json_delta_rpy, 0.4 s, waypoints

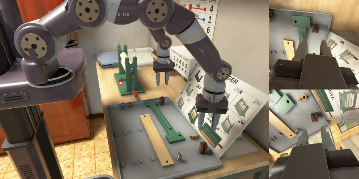R 564 -265 146, 0 -1 -100, 92 -39 0, 37. L 531 117 149, 0 0 -100, 100 -7 0, 37. Base. Camera 200 -729 592, 18 86 -47, 98 -22 -3

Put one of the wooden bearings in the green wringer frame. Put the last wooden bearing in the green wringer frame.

{"right": {"position": {"x": 5.2, "y": -0.9, "z": -95.3}, "rotation": {"roll": 0.1, "pitch": 0.2, "yaw": 2.0}}, "left": {"position": {"x": 5.9, "y": -1.2, "z": -94.9}, "rotation": {"roll": -0.1, "pitch": -0.5, "yaw": -1.3}}, "base": {"forward": 0.0, "left": 0.1, "turn_left": 0.0}}
